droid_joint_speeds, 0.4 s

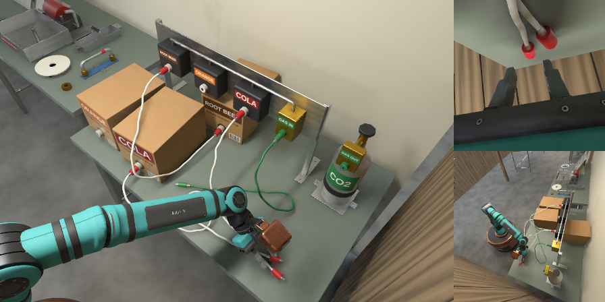R joints 14 19 99 -55 61 102, 788 -345 824, 2 -74 -67, 100 3 0, 40. Base. Camera 434 -511 1800, 45 44 -78, 71 -70 1

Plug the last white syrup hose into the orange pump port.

[0.00, 0.00, -0.01, 0.01, 0.00, 0.00, 0.64, 0.000, 0.000, 0.000]
